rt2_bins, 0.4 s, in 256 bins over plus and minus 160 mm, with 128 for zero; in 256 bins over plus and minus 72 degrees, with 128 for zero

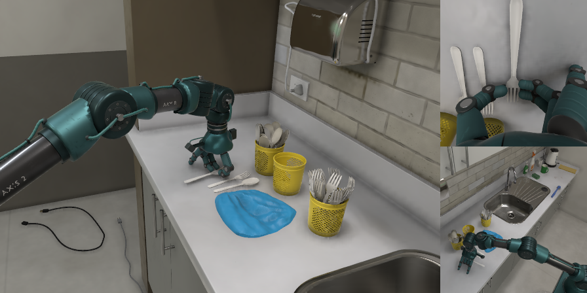R 334 -724 7, 3 -5 -100, 97 24 2, 18, tips 0 -20 128, 35 96 135, 12 16 130, -12 16 130, -35 95 136. Camera -658 -281 615, 82 -37 -43, -40 -92 3

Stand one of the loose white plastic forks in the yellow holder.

0 126 133 152 128 128 128 249 128 128 128 128 124 131 128 128 128 128 128 128 128 125 129
